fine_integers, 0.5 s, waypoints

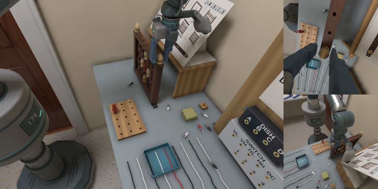R 729 137 294, -1 -1 -100, 96 27 -1, 40. Camera 591 -421 690, 6 67 -74, 100 -6 4
72929,13662,29438,-18974,-24999,182,4002

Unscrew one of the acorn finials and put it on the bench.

72685,12875,29438,-23652,-20675,157,242
